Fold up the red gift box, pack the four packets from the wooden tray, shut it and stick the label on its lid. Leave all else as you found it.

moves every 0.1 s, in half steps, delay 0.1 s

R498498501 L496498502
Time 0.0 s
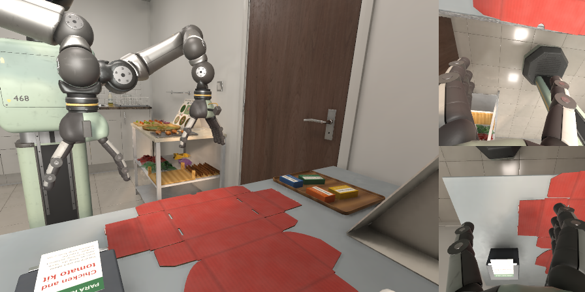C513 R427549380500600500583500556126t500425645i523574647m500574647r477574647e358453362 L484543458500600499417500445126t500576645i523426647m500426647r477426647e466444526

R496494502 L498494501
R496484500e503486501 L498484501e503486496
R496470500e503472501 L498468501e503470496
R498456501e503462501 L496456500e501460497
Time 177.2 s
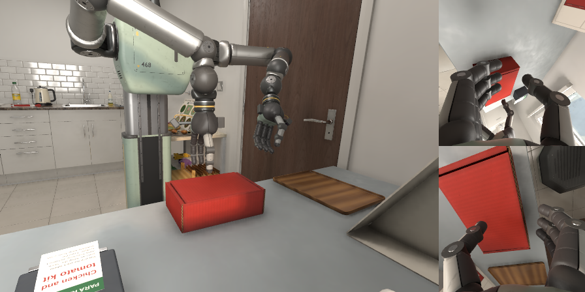C513 R489551420503600493472507596084t500448645i523550647m500550646r477550647e425444403 L541539437494579439546448428033t500526645i523475646m500476646r477475646e569458549

L494498499
hold
hold
hold
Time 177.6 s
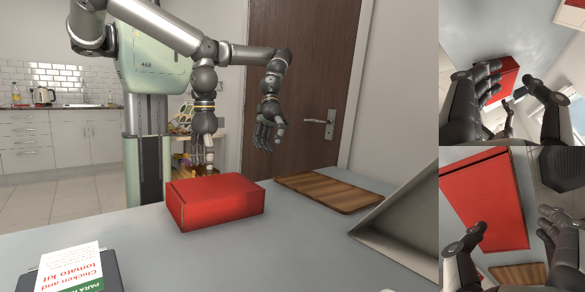C513 R489551420503600493472507596084t500448645i523550647m500550646r477550647e425444403 L541539437494579439546448428033t500526645i523475646m500476646r477475646e569458549

Rt500499500i500502500r500502500
Rt500493502i500514499m500506502r500513500
Rt500486502i500528496m500514502r500528496
Rt500483501i500541489m500520500r500541489
Rt500484500i500536486m500517499r500536486
Ri500523488r500523488
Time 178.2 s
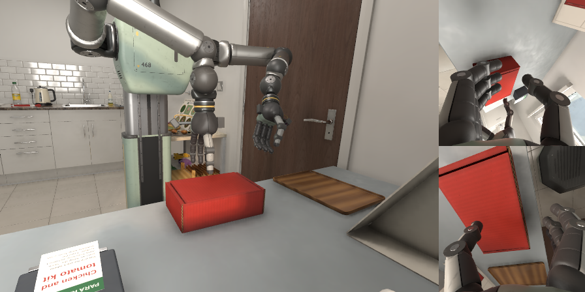C513 R489551420503600493472507596114t500435647i523583642m500566648r477582642e425444403 L541539437494579439546448428033t500526645i523475646m500476646r477475646e569458549

Rt500493499i500511492m500505499r500511493
Rt500495499i500507494r500507495
Ri500505496r500505496
R484494492500512493500t500501499m500497500r500503497
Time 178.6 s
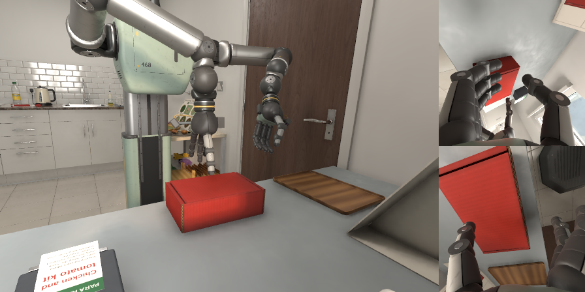C513 R489551420503600493472507596126t500426646i523599632m500574647r477599632e425444403 L541539437494579439546448428033t500526645i523475646m500476646r477475646e569458549

R457486474502538478500t500506499m500493500r500502498
R435478461502558466500t500510499m500490500
R426476456502564462500t500510499m500490500
R430476458502566462500t500510500m500490500e363510467
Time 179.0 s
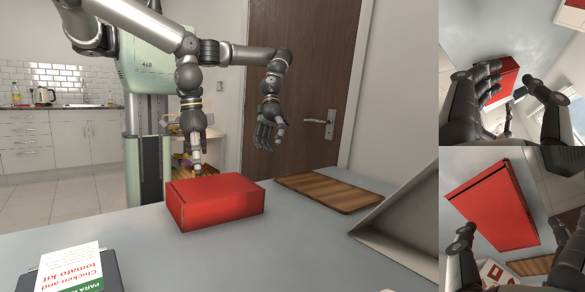C513 R480548413518598490504509600115t500432645i523602629m500565647r477602629e401446394 L541539437494579439546448428033t500526645i523475646m500476646r477475646e569458549

R433476460502564462500t500508500m500489500e371514481
R435478461501564463500t500507500m500489500e377518492 L501500503
R436482459501564463500t500506500m500489500e383526500 L498500499
R437488453503562460500t500506500m500489500e378534509 L493500491
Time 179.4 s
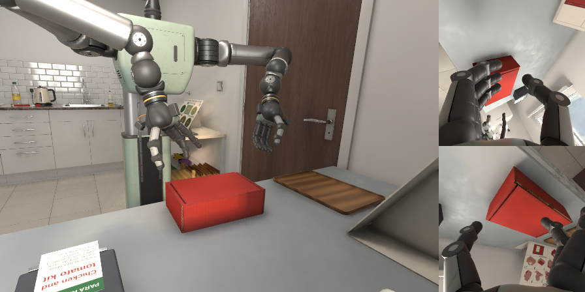C513 R466543404538590477553499585094t500441645i523602629m500553647r477602629e373449392 L540539437494579439546448428033t500526645i523475646m500476646r477475646e569458549

R440498448509556454500t500507500m500489500e355550525 L490500485
R441508444516550449500t500508500m500489500e336562549 L487504478505500499500
R442516437519546444500t500509500m500488500e343560567 L482504471514500497500e506482424
R446522430519542441500t500509500m500488500e368554573 L479504464521500496500
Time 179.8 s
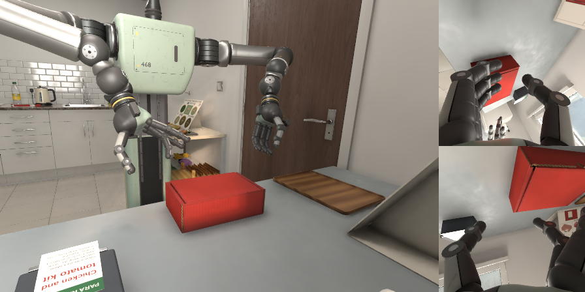C513 R455543392555576466577469555074t500448646i523602629m500540647r477602629e341461401 L539540433494581441546450427033t500526645i523475646m500476646r477475646e570457539

R449524425519542441500t500509500m500488500 L479506457525498497500
R451524426518542439500t500509500m500488500 L476508451528498496500
R453524430518540439500t500509500m500494500 L473508447526500495500
R453526430517540440500t500509500m500494500 L473508444526500495500
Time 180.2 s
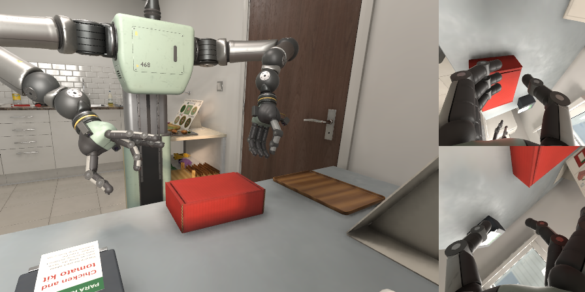C513 R444548376570555455568430522052t500458646i523602629m500527647r477602629e326469412 L534542423497590457545463419033t500526645i523475646m500476646r477475646e566452514

R457526432517540440500t500510500 L473510444526498495500
R458528433518542439500t500511500 L471510443526498495500
R465526435517542440500t500512499 L471510443526500495500
R479532434514534450500t500506498i500499501m500491497r500499501e553562481 L472510441526500495500
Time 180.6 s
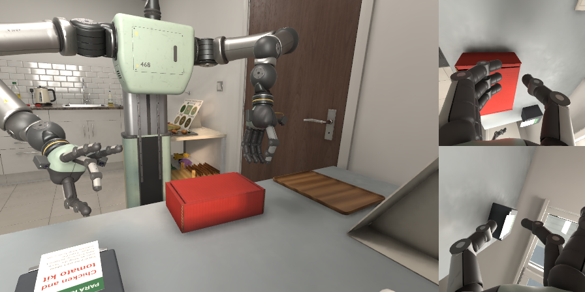C513 R434553360572531438534406493037t500468646i523602629m500523647r477602629e329480412 L527545411500597476544479413033t500526645i523475646m500476646r477475646e554450489

R508544432507518472500t500502500i500501500m500500499r500501500 L473512444526500495500
R524540444501506491500t500503500m500501500 L477508456521500496500
R518522474498502499500t500505499i500499501m500496499r500499501 L487502478511498497500
Rt500512497i500496504m500484495r500496504
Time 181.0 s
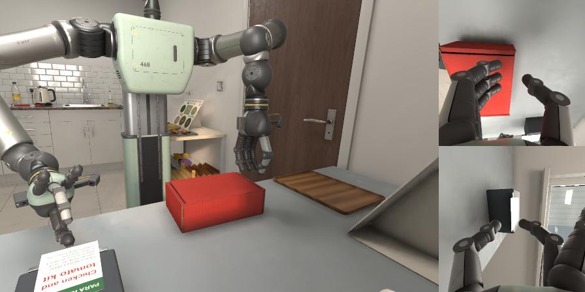C513 R434561346569521431515402485030t500473645i523603629m500521646r477603629e338488409 L522547400503600494544493410033t500526645i523475646m500476646r477475646e539451472

Rt500502500i500501499m500502501r500501499
hold
Rm500511503
Rr500501499
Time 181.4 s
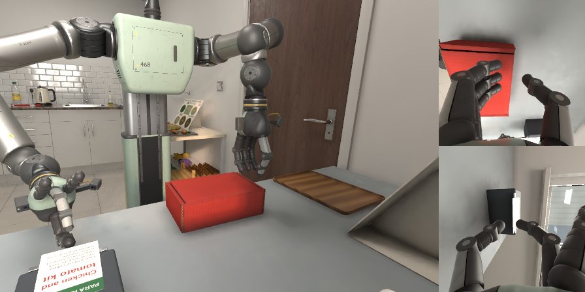C513 R435561347569521430515402485024t500477644i523602630m500519646r477602630e339488409 L522547400503600494545493411033t500526645i523475646m500476646r477475646e539451472

R504500500 L503500499
L505500503
hold
hold
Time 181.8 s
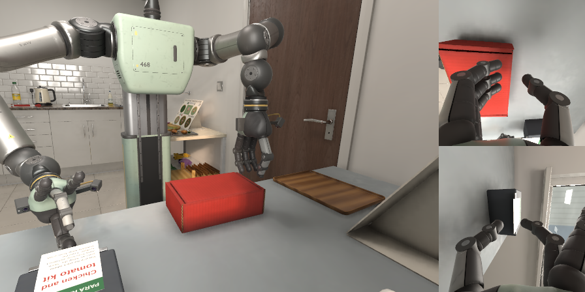C513 R435562346569521430515402485028t500476645i523603629m500522647r477602629e339489408 L522548400503600494545493411033t500526645i523475646m500476646r477475646e539451472

hold
R510500483
R522502464
R524502463
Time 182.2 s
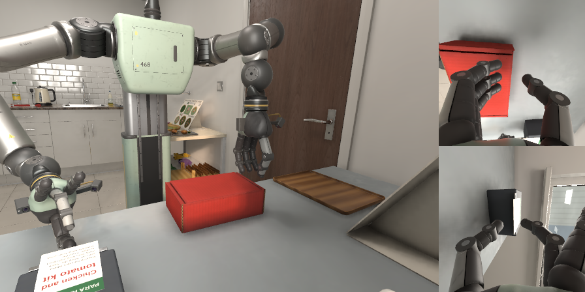C513 R437562343569521430515402485028t500476645i523603629m500522647r477602629e342490407 L522547400503600494545493411033t500526645i523475646m500476646r477475646e539451472

R519500472
R511498486
hold
hold
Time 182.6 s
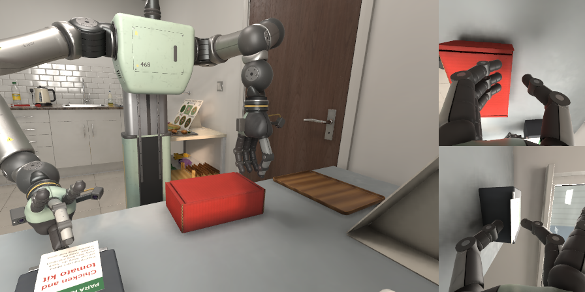C513 R440563338569521431515402485028t500476645i523603629m500522647r477602629e344490406 L522548400503600494545493411033t500526645i523475646m500476646r477475646e539451472

Rt500502500m500498500 L501498503
Rt500505500m500495500
hold
Rt500505500m500495500
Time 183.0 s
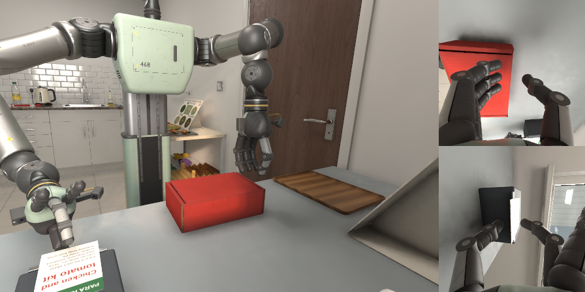C513 R440563338569521430515402485024t500478645i523603629m500520647r477602629e344490406 L522547400503600494545493411033t500526645i523475646m500476646r477475646e539451472

Rt500505500m500495500
Rt500505500m500495500
Rt500505500m500495500
Rt500505500m500495500
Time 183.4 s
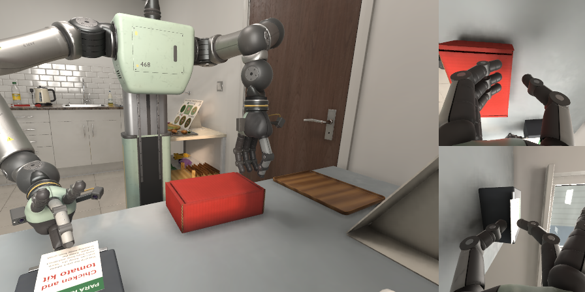C513 R440562338569521431515402485013t500484645i523603629m500514647r477602629e344490406 L522548400503600494545493411033t500526645i523475646m500476646r477475646e539451472

Rt500505500m500495500
Rt500505500m500495500
Rt500505500m500495500
Rt500505500m500495500
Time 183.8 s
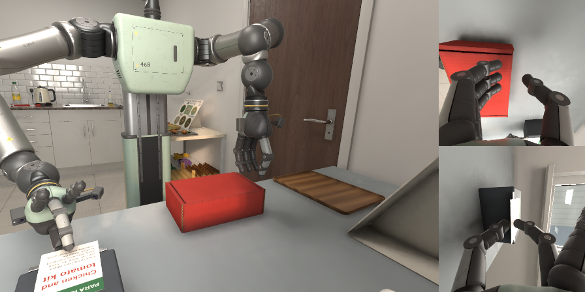C513 R440563338569521431515402485002t500489645i523603629m500509647r477602629e344490406 L522548400503600494545493411033t500526645i523475646m500476646r477475646e539451472

Rt500505500m500496500
Rt500503498i500499501m500495497r500499501
Rt500505497i500496504m500489494r500495504
Rt500508496i500494505m500485492r500494505
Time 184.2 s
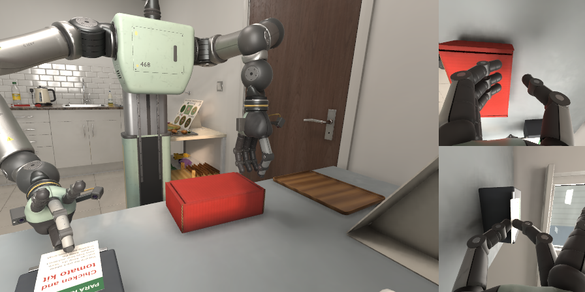C513 R440562338569521430515402485000t500492645i523603629m500507647r477602630e344490406 L522547400503600494545493411033t500526645i523475646m500476646r477475646e539451472

Ri500493506m500486493r500494505
Rt500508496i500491507r500494505
Rr500494505
R500496504i500495504r500493505
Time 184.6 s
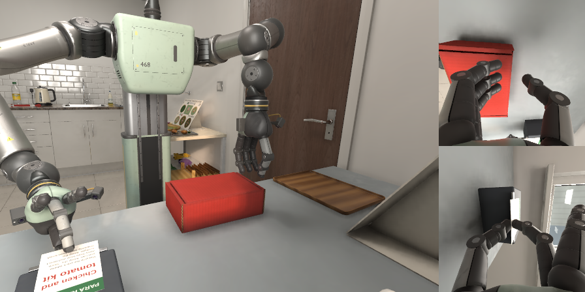C513 R440562338569521430515402485000t500492644i523593637m500506646r477595635e344490406 L522548400503600494545493411033t500526645i523475646m500476646r477475646e539451472

R497484510r500494504
R492470516e485478498
R487460525r500496502
R485450526r500496502
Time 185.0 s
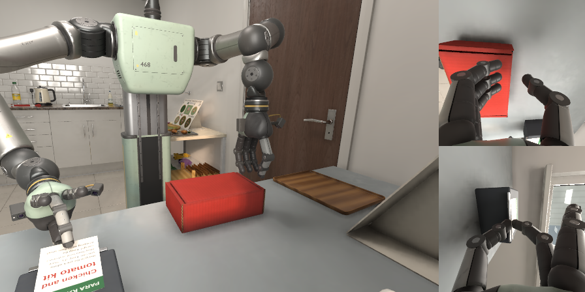C513 R439559340569521431515402485000t500493644i523588641m500506646r477588640e340486407 L523548400503600494545493411033t500526645i523475646m500476646r477475646e539451472

R485448529i500501499r500496502
R484444535r500495503
R477440547
R475438557
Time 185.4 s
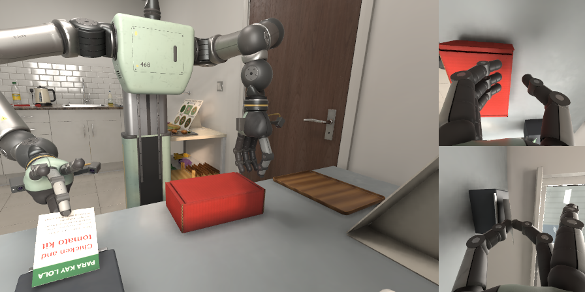C513 R435548346569521430515402485000t500493644i523586642m500506646r477583643e330479411 L522548400503600494545493411033t500526645i523475646m500476646r477475646e539451472

R493446570500500500500
R520462580e492494505
R550480588500502500500e525518485
R575492593502504501500e554544472
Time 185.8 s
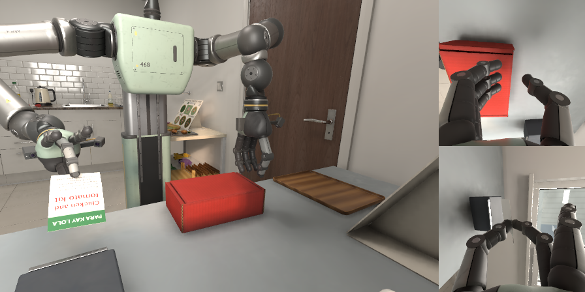C513 R434538359568522430515402485000t500493644i523585643m500506646r477581644e325476414 L522547400504600494545493411033t500526645i523475646m500476646r477475646e539451472

R585500595e571564470
R585500595501502503500e584578476
R581500598499504502500e596590483
R582498600500504500500e597612509
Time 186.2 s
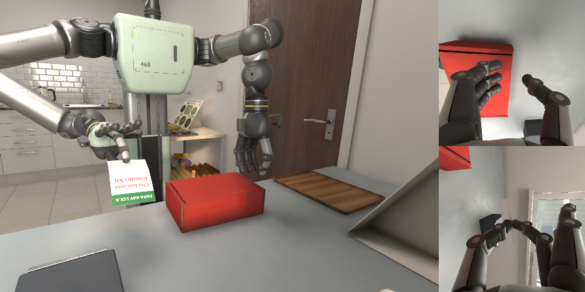C513 R451537379567523429516403483000t500493644i523585643m500506646r477581644e339488408 L523548400503600494545493411033t500526645i523475646m500476646r477475646e539451471

R583498599502504501500e587634545
R583500596e582644581
R582500598499504502500e583642610
R579500594499504502500e583626631
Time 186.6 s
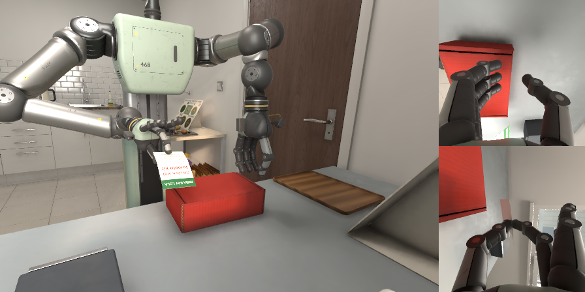C513 R471538402565525428516403481000t500493644i523585643m500506646r477581644e363524424 L522548400503600494545493411033t500526645i523475646m500476646r477475646e539451472

R568506578e569592623
R555516556500502500500e549560601
R535532528e520532568
R515542502500500500500e495514536
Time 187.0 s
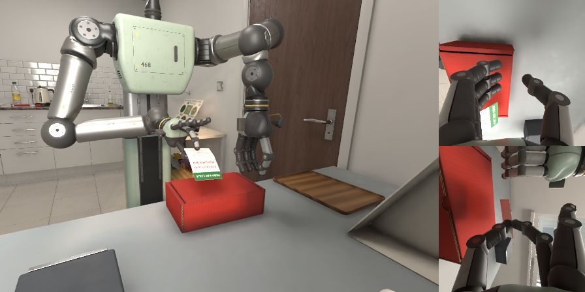C513 R485540417562526426517403480000t500493644i523585643m500506646r477581644e374539446 L523547400503600494545493411033t500526645i523475646m500476646r477475646e539451471

R503530495
hold
hold
hold
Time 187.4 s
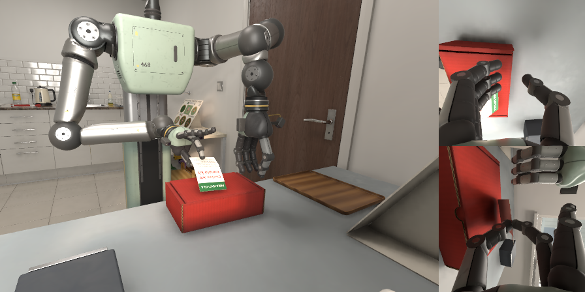C513 R486546416562526426517403480000t500493644i523585643m500506646r477581644e372539448 L522548400503600494545493411033t500526645i523475646m500476646r477475646e539451471

hold
hold
hold
R498496503
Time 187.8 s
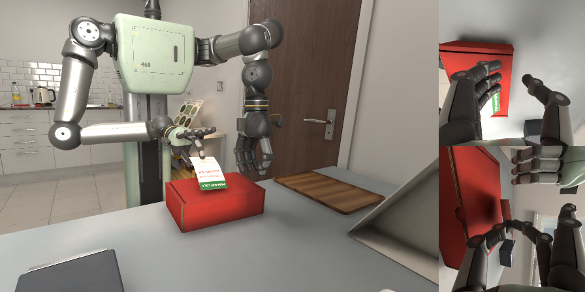C513 R486546416563526426517403480000t500493644i523585643m500506646r477581644e372539448 L523548400503600494545493411033t500526645i523475646m500476646r477475646e539451471

hold
R498498503
hold
hold
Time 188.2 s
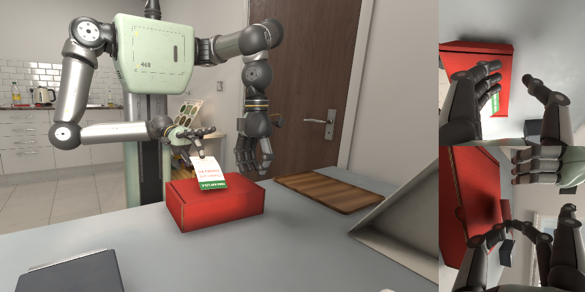C513 R486545416563526427517403480000t500493644i523585643m500506646r477581644e372539448 L523548400503600494545493411033t500526645i523475646m500476646r477475646e539451471

R500500496e500500504 L481498493
R502500492e498502508 L463498487
R503502490e498502508 L454498484
R501504491e498502508 L455498485
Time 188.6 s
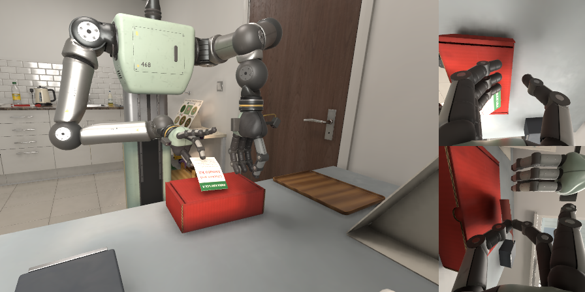C513 R487546415562526426517403480000t500493644i523585643m500506646r477581644e372539449 L518548398503600494544493411033t500526645i523475646m500476646r477475646e536451469

R500508496 L458498484
R499514502 L458500484
R496522507 L457502486
R494526510 L456506488
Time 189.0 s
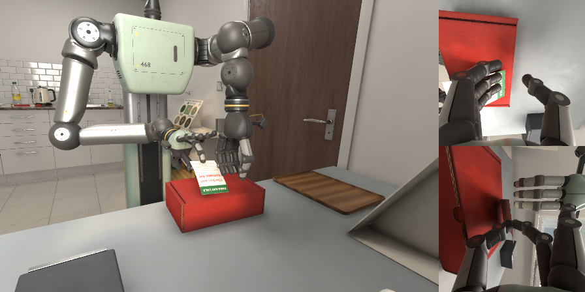C513 R487549414563526426517403480000t500493644i523585643m500506646r477581644e370540451 L507548394503600494545493411033t500526645i523475646m500476646r477475646e528452464

R496524511 L460520493
R496518511 L463532499
R498514508 L470538503
R499508506 L481540505
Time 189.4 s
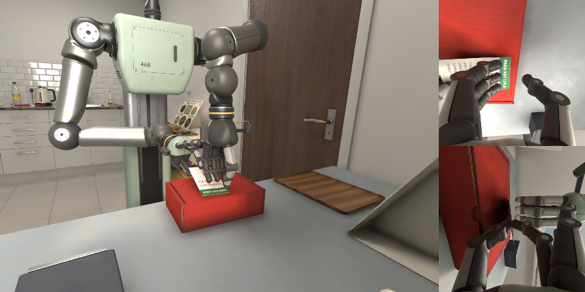C513 R486554416563526426517403480000t500493644i523585643m500506646r477581644e369540452 L500554393503600494545493411033t500526645i523475646m500476646r477475646e523457461

R500502504 L488536504
L494530506e491514495
L499520506498502499500
Li500499501
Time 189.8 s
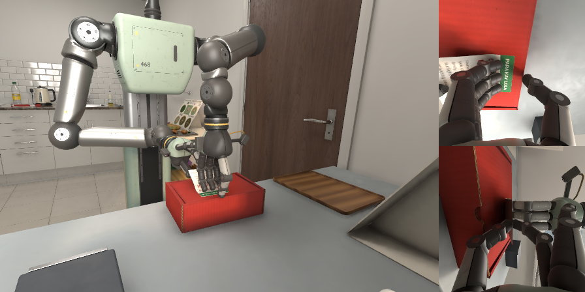C513 R486554416563526426517403480000t500492644i523585643m500506646r477581644e369540452 L498559393503600494544493411031t500526645i523477645m500477645r477477645e522459460

Lr500498502
L502516501500500500500i500498502m500497502r500497502
Lm500496502
R499498502 L501516503i500497502r500496502
